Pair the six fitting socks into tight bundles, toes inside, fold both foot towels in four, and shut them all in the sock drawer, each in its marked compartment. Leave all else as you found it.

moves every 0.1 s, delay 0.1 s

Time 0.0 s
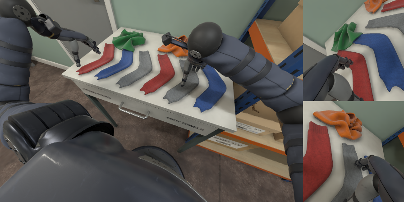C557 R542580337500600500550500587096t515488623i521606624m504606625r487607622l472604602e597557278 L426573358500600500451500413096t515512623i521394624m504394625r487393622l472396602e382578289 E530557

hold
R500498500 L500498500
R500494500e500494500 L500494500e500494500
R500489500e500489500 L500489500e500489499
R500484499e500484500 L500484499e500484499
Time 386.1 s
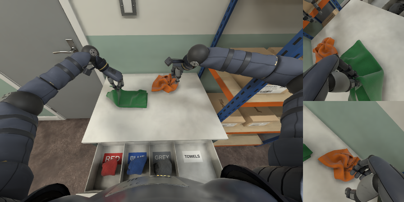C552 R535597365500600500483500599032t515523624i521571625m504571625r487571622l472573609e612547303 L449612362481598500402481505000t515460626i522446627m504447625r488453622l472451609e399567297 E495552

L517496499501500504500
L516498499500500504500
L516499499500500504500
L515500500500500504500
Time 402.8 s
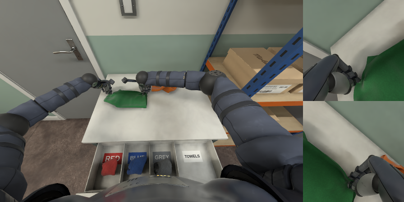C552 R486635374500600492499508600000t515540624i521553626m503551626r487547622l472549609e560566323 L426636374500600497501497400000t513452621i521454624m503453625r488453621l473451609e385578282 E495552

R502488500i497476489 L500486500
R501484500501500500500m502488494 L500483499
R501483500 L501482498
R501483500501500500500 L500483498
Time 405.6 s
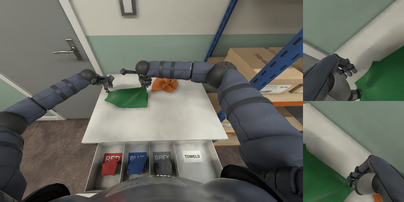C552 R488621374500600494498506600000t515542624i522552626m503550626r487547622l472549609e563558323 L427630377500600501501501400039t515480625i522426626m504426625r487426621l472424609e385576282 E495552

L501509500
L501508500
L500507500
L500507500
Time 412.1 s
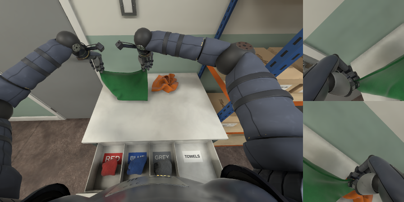C552 R490587380501600498497502600000t515542624i522552626m503550626r487547622l472549609e564541323 L427588378500600500501500400000t515462624i521450626m504450625r487453621l472451610e386560288 E495552

R502478507501500500500 L501477506
R501478507 L502477507
R501479507 L502478507
R501479507 L502479508
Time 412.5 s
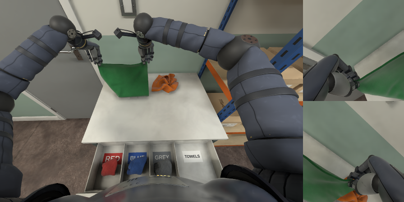C552 R490578384501600499497501600000t515542624i522552626m503550626r487547622l472549609e562537322 L428578381500600500501500400000t515462624i521450626m504450625r487453621l472451610e390555292 E495552

R502480507 L501480508e508486508
R502480508501500500500 L501480508
R502481508 L501481508
R501482508 L502482507
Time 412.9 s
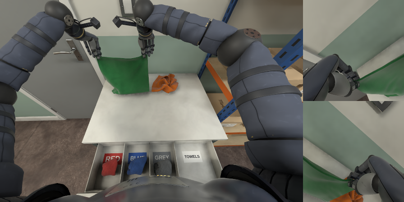C552 R491570387501600499497501600000t515542624i522552626m503550626r487547622l472549609e560533322 L428571385500600500501500400000t515462624i521450626m504450625r487453621l472451610e393551295 E495552

R501482508 L501482508
R501482507 L501483508
R501484507501500500500 L501484507
R501486506 L502486506
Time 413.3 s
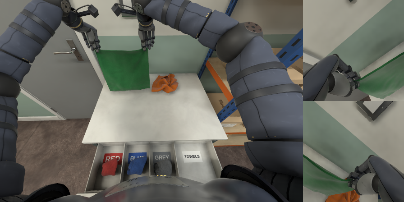C552 R491562390501600499497501600000t515542624i522552626m503550626r487547622l472549609e557530321 L429563388500600500501500400000t515462624i521450626m504450625r487453621l472451610e398546298 E495552

R501491504 L501492504
hold
hold
hold
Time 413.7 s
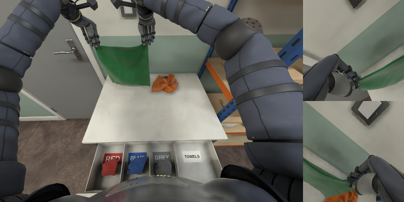C552 R492559392501600500497500600000t515542624i522552626m503550626r487547622l472549609e556529320 L429560390500600500501500400000t515462624i521450626m504450625r487453621l472451610e399545299 E495552

hold
hold
hold
hold
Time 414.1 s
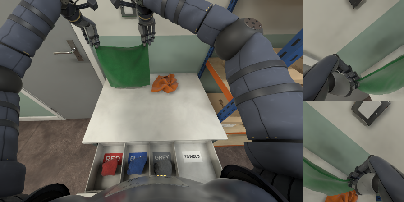C552 R492559392501600500497500600000t515542624i522552626m503550626r487547622l472549609e556529321 L429560390500600500501500400000t515462624i521450626m504450625r487453621l472451610e399545299 E495552

hold
hold
hold
R501504498e503506500 L499503498
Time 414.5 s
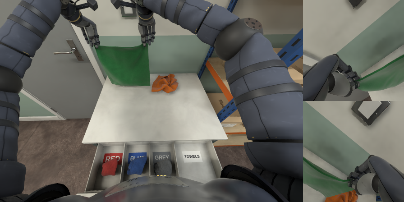C552 R492559392501600500497500600000t515542624i522552626m503550626r487547622l472549609e556529321 L429560390500600500501500400000t515462624i521450626m504450625r487453621l472451610e399545299 E495552

R502509495500500501500 L499507496500501501500
R502512494500499501500 L499510495
R502510494 L500509494500501500500e492503495
R502511493 L499509493500502500500
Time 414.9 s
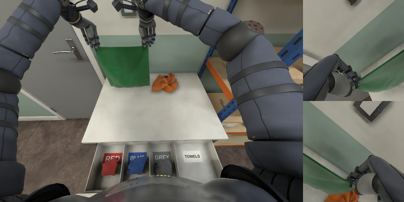C552 R492562390500600500496500600000t515542624i522552626m503550626r487547622l472549609e560531321 L429563388499600500500500400000t515462624i521450626m504450625r487453621l472451610e397547297 E495552

R502511493500499500500 L498509492
R501511492 L498509492
R501510491499500500500i496476488 L499509491499500500500
R501509489 L499509489
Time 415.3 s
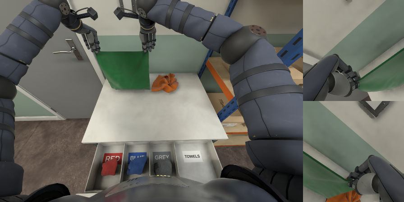C552 R493567387500600500495500600000t515542624i523552626m503550626r487547622l472549609e563533321 L428567385499600500498500400000t515462624i521450626m504450625r487453621l472451610e393549295 E495552

R500509488499500500500 L499509488499500500500
R500509487499500500500 L499509486
R500509486 L499509486499500500500
R500509485499500500500 L499509485
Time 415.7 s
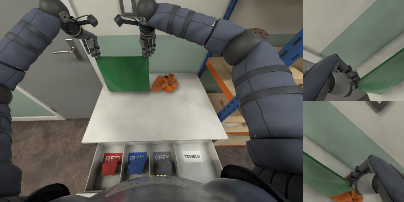C552 R493571381499600499496501600000t514542624i522553626m503550626r487547622l472549609e567535321 L428571379499600499498499400000t515462624i521450626m504450625r487453621l472451610e389552291 E495552

R500509485 L499509484498500500500
R500509485499500500500 L499509484
R500509484 L499510485
R500510484499500499500 L499510485499500500500
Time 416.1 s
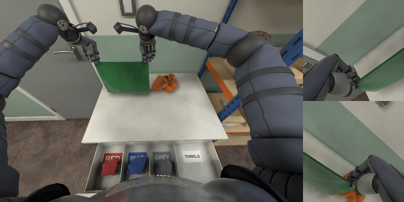C552 R492575375499600498496502600000t514542624i522553626m503550626r487547622l472549609e569536321 L428575373499600497498497400000t515462624i521450626m504450625r487453621l472451610e385555287 E495552

R500510485498500499500 L500510485
R500510485 L500510484499500500500
R500510484 L500510484
R500510484 L499509484499500500500e491500489
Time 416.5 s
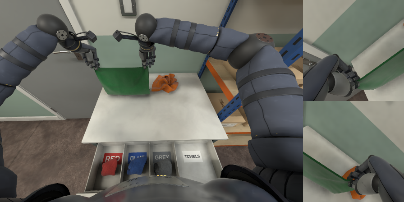C552 R492580368500600496496504600000t514542624i522553626m503550626r487547622l472549609e571538321 L428580366499600496498496400000t515462624i521450626m504450625r487453621l472451610e381557282 E495552

R500510484499500500500 L500510484
R500509484 L500510484499500500500
R501509484499500500500 L500510483
R501510483 L500509483499500500500
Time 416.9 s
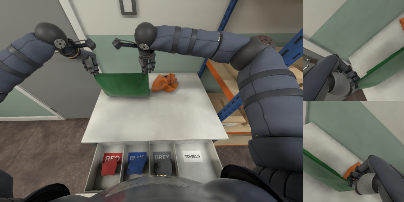C552 R492583361500600496496504600000t514542624i522553626m503550626r487547622l472549609e573539321 L428584359499600495498495400000t515462624i521450626m504450625r487453621l472451610e377558277 E495552

R500510483499500500500 L500509484499500500500
R500509484 L500509484
R500509484 L499509483499500500500
R501509483499500500500 L500509483
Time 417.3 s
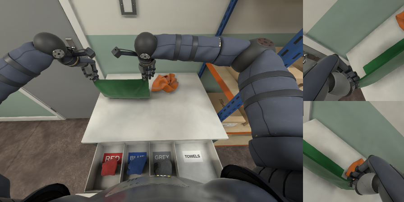C552 R492588354500600495496505600000t514542624i522553626m503550626r487547622l472549609e574540321 L428588352499600494498494400000t515462624i521450626m504450625r487453621l472451610e374559272 E495552

R501509483 L500509484499500500500
R501509484 L500509484
R500509485 L500508484
R500509484499500500500 L500509484
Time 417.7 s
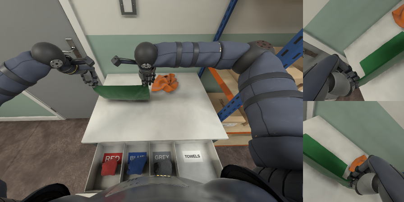C552 R492592346500600494496506600000t514542624i522553626m503550626r487547622l472549609e575542321 L428592344499600494498494400000t515462624i521450626m504450625r487453621l472451610e371560267 E495552

R500508484 L500508485499500500500
R501508485 L500508484
R501508485 L501508484
R501508484 L501508485
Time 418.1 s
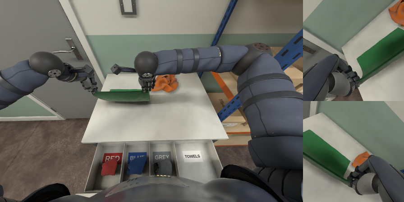C552 R492596340500600493496507600000t514542624i522553626m503550626r487547622l472549609e575544322 L428595337499600493498493400000t515462624i521450626m504450625r487453621l472451610e369561262 E495552

R500507485 L500507486499500500500
R500507486499500499500 L500507486
R501507486 L500507486
R501507486499500500500 L500507486
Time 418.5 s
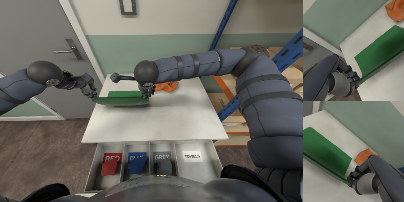C552 R493599333500600493496507600000t514542624i522553626m503550626r487547622l472549609e574545322 L429599331499600492498492400000t515462624i521450626m504450625r487453621l472451610e368561257 E495552

R501507486 L501507486
R501506487 L501506487499500500500
R500506488 L500505488
R500506488 L500506488e497496490
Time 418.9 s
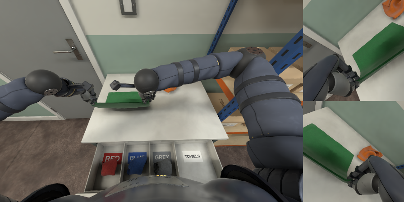C552 R493602327500600492496508600000t514542624i522553626m503550626r487547622l472549609e573546322 L429602325499600492498492400000t515462624i521450626m504450625r487453621l472451610e366561253 E495552

R501505488 L500506488
R501505488499500500500 L501505488
R501505489 L501505489
R500503494
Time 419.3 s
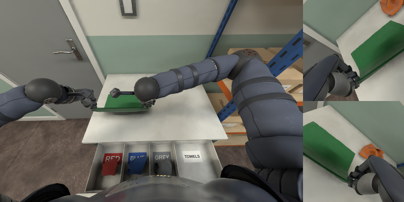C552 R493605322500600491496509600000t514542624i522553626m503550626r487547622l472549609e572548323 L429605320499600492498492400000t515462624i521450626m504450625r487453621l472451610e365561249 E495552

hold
L500500500
hold
hold
hold
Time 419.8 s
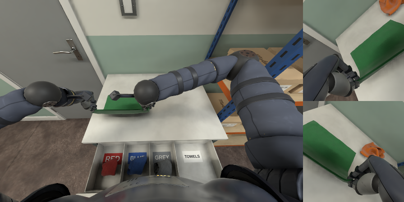C552 R493606321500600491496509600000t514542624i522553626m503550626r487547622l472549609e572548323 L429606319499600491498491400000t515462624i521450626m504450625r487453621l472451610e365561249 E495552

R501498505499500500500 L499498505499500500500
R501496511498500500500 L499497511498500500500
R500496514498500500500 L500496514497500500500
R500497514497499500500 L499497514497500500500
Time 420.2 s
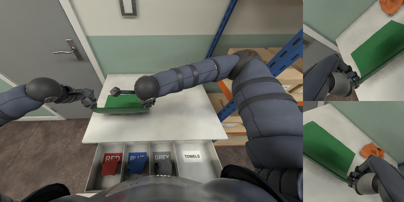C552 R493605325500599489496511599000t514542624i522553626m503550626r487547622l472549609e573548322 L429605323499599489498489401000t515461624i521450626m504450625r487453621l472451610e366561253 E495552

R500497514497499500500 L499497514497500500500
R500497514498500499500 L499497514497500500500
R500498515497500499500 L499498515498499500500
R500499516497500500500 L500499516497499500500
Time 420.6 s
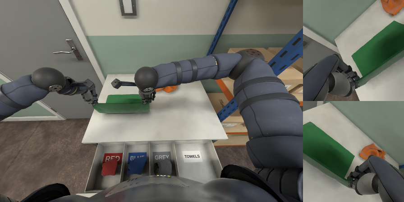C552 R493603331501599485495515599000t514542624i522553626m503550626r487547622l472549609e574547322 L429604329500599484499484401000t515461624i521450626m504450625r487453621l472451610e368562259 E495552

R501499516497500500500 L500499517497500500500
R501499516497500500500 L499499517497500500500
R500499517497500500500 L499500516497500500500
R500501517497500500500 L499500517497500500500
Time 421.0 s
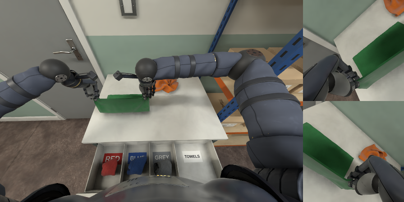C552 R493603338501598480495520598000t515542624i522553626m503550626r487547622l472549609e575548322 L429603336500598479499479402000t515461624i521450626m504450625r487453621l472451610e371564266 E495552

R500502518497500500500 L499502518497500500500e508498516
R500503518496500500500 L500503518496500500500
R500505519496500500500 L500504519496500501500
R500506519496500500500 L499506519496500501500
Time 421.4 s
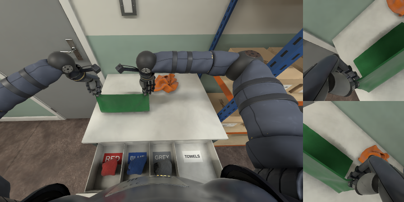C552 R492604346501597474495526596000t515542624i522553626m503550626r487547622l472549609e574549322 L428604344500596473499473404000t515461624i521450626m504450625r487453621l472451610e375563273 E495552

R500508519496500499500 L499508519496500500500
R499509519496500499500 L499509518497500500500
R499510518496500500500 L499510518497500500500
R500510517497500500500 L500511517496500500500
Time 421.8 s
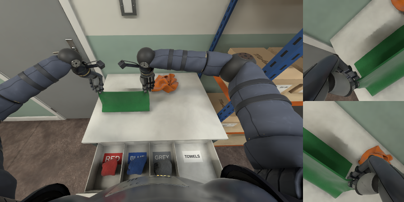C552 R492608354502595468495532594000t515542624i522553626m503550626r487547622l472549609e571551323 L428608352500595468499468405000t515461624i521450626m504450625r487453621l472451610e380565280 E495552

R500511516497500500500 L500511516496500500500
R500512515496500500500 L500510515497500501500
R500511513496500500500 L499510514497500501500
R500510512497500500500 L499511513497500500500
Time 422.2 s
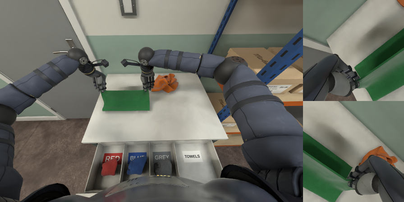C552 R492613361502592462495538592000t515542624i522553626m503550626r487547622l472549609e567554323 L428613359500592462499462408000t515461624i521450626m504450625r487453621l472451610e386566286 E495552

R500511512497500500500 L500512511497500500500
R500513511497500500500 L500512510497500500500
R500513510498500499500 L500512510497500500500
R500513510498500499500 L500513510498500500500
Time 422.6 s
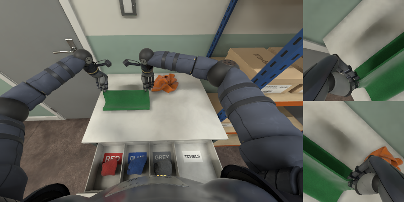C552 R492618365502591458496542591000t515542624i522553626m503550626r487547622l472549609e563557324 L428618363500590457499457410000t515461624i521450626m504450625r487453621l472451610e391568291 E495552

R500514509497500500500 L500514509498500500500
R500514509497500500500 L499514508497500501500
R500514508498500500500 L500514508
R500514507498500500500 L500514507498500500500
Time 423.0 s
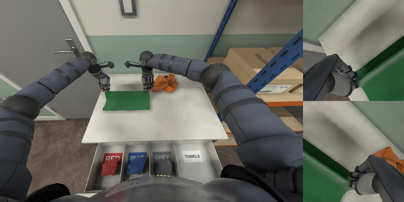C552 R492624369502589454496546589000t515542624i522553626m503550626r487547622l472549609e558561323 L428624367499589454499454411000t515461624i521450626m504450625r487453621l472451610e396570294 E495552

R500514506498500500500 L499514506498500500500
R500513505498500500500 L500513506498500500500
R501513505498500500500 L500513505498500500500
R501512504498500500500 L500512504498500500500
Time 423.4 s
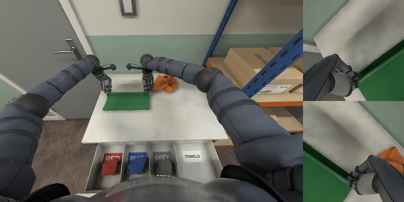C552 R492630372503587451495549587000t515542624i522553626m503550626r487547622l472549609e554564323 L428630370500587451499451413000t515461624i521449626m504450625r487453621l472451610e400572297 E495552

R500507502 L499507502
L500502500
hold
hold
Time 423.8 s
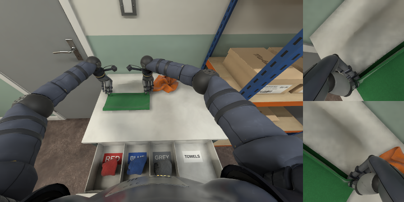C552 R492632372502587450496550586000t515542624i522553626m503550626r487547622l472549609e552565323 L428632370500586450499450414000t515461624i521449626m504450625r487453621l472451610e402573298 E495552

R501500500
Rt505534482i497477490m502489494r500501500l500501500 Lt505467484i497521490m501507496r500499500l500499500
Rt503519491i498489495m501498497r500507500l499505500 Lt503481491i499509496m500500498r500493501l499493501
Rt501497499i499505499m501510499r500513501l499515500 Lt501501499i499493499m499489500r499483502l499487501
Rt501486500i499513500m501515499r500514500l500517500 Lt500512501i499486500m499488500r500483500l500482500
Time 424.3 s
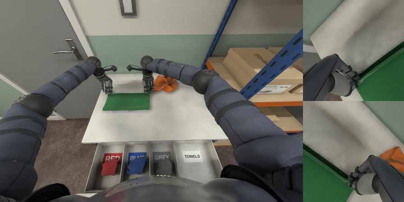C552 R492632372502587450496550586000t514542624i521554627m503552626r487551622l472552609e553565323 L428632370500586450499450414000t515461624i522448626m504448624r487448622l472447610e402573298 E495552

R500500500t501483501i500516500m501514500 Lt500514501i499483500m500486501l500490499
Ri500510499r500508499l501506500 Li500489500m500492501r501495499l501495499
Rt500496500i500502499m500502500 Lt500504500i500497499l500497499
Li500502499
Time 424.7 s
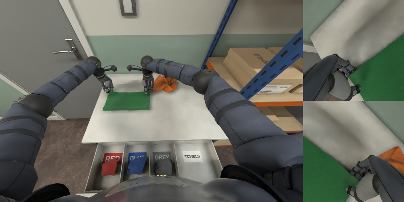C552 R492632372503587450496550586026t515526624i521568625m504567625r487566621l472568610e553565323 L428632370500586450499450414026t515473624i521432625m504433625r488433622l472433609e402573298 E495552

Ri500498500 Lt500499500i500502500l500498500
Lm500501500
R500499499 L500500499
hold
hold
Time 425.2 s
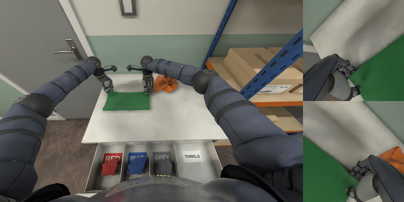C552 R492632372503587450496550586024t515527624i521566625m504567625r487567621l472568610e553565323 L428632370500586450499450414024t515473624i521434625m504434625r488433622l472431609e401573297 E495552

R500500499
L500499499
hold
hold
hold
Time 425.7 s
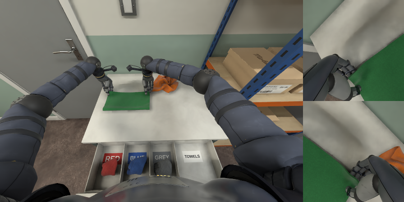C552 R492632372503587450496550586024t515527624i521566625m504567625r487567621l472568610e553565323 L427632370500586450499450414024t515473624i521434625m504434625r488433622l472431609e401573297 E495552

hold
R500496504503500500500 L501497506503500500500
R499492509507500500500 L501494511506501500500
R498490510509500500500 L501492512509501500500e495494499
R499489508509500501500 L501491510509502500500
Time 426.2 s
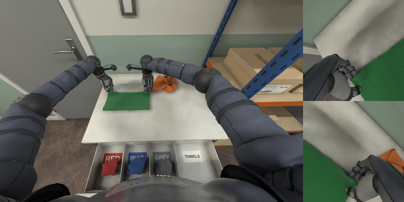C552 R491629375503590457496543590024t515527624i521566625m504567625r487567621l472568610e554563323 L428630374499590457498457410024t515473624i521434625m504434625r488433622l472431609e400572297 E495552

R500488505508500501500 L500490507509506500500
R501487503507500500500 L501489504508509499500
R501487502507500500500 L502489502508510498500
R501486502507499500500 L503488502508510498500
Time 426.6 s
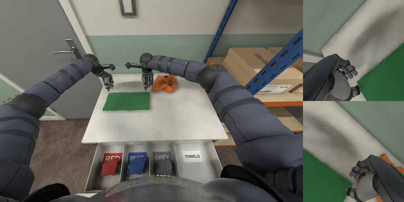C552 R491624377502595468495532595024t515527624i521566625m504567625r487567621l472568610e558560324 L428626377496595469487469406024t515473624i521434625m504434625r488433622l472431609e396571295 E495552

R501487500506499500500 L503489501508510499500
R501487500506499501500 L503489500507509499500
R501488499505500501500 L504489499506508498500
R502489499505500500500 L504490499505507499500
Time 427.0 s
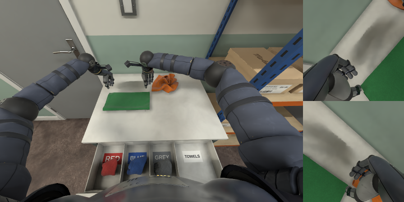C552 R492618378501597477494523597024t515527624i521566625m504567625r487567621l472568610e562557324 L429621377494598480473479406024t515473624i521434625m504434625r488433622l472431609e392571291 E495552

L502495500503505499500
R500498500 L501498500
hold
L500500500
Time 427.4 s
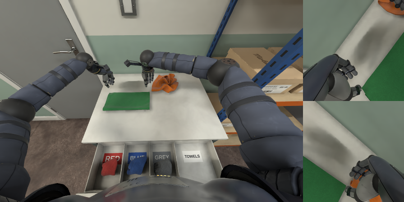C552 R492617378502598480494520598024t515527624i521566625m504567625r487567621l472568610e563556324 L430619377494598483469482407024t515473624i521434625m504434625r488433622l472431609e392570291 E495552

Lt500505500i500495500m500495500r500496500l500496500
R502496499501500500500 L502498498501503500500t500513500i500487500m500487500r500489500l500487500
R503493499 L505496496502507499500t500520500i500480500m500481500r500485500l500480500
R505491499502499501500 L507495496502509498500t500524500i500476500m500477500r500479501l500481498
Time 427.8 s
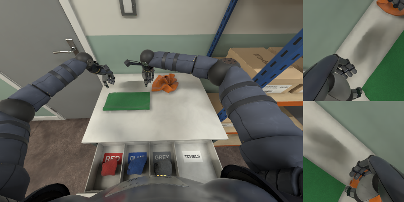C552 R493615378502598481494520598024t515527624i521566625m504567625r487567621l472568610e564555324 L431619377494599485464484408049t515485624i521421626m504421626r488422622l472416610e391571290 E495552

R505491498502499501500 L507495495502509498500t501522501i500477500m500477501r500478500l500483495
R505491498502500500500 L508496495502510499500t500518499i500485499m500480500r500478499l500487494
R505491498502500500500 L508496495502511498500t500511498i500492499l500490495
R506490498502500500500 L508496494502511498500i500497499r500493499
